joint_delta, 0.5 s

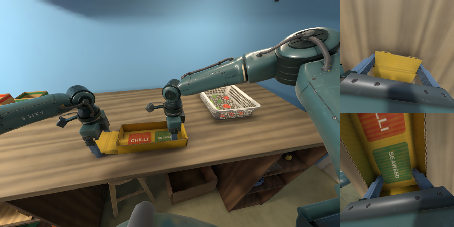R joints 111 20 -124 93 111 -64 -26, 475 -88 15, 0 1 -100, 100 -5 0, 79. L joints 88 42 -93 95 -92 86 140, 487 192 12, 0 0 -100, 100 -6 0, 106. Torso joints 315. Base. Head -10 38. Camera 111 -15 416, 78 -14 -61, -18 -98 0

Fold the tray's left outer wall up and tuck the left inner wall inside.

R488497490503489516507501 L516484497501495524517495 T499 B500500500
